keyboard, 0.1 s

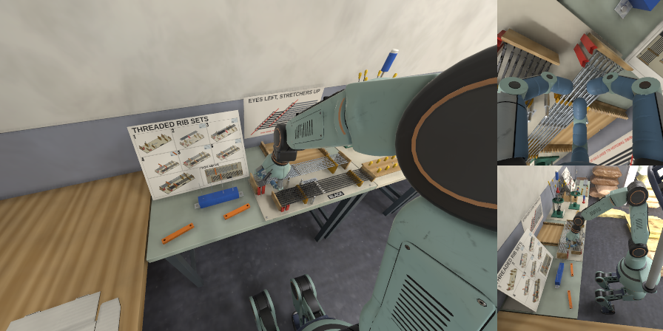R 83 496 421, -11 96 25, -39 -27 88, 20, tips 0 -18 133, 15 9 132, -16 9 133. Base. Head -18 45. Camera 586, 0 71 71, 100 0 0

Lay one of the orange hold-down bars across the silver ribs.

> a17 f4 s11 k2 q1 l1
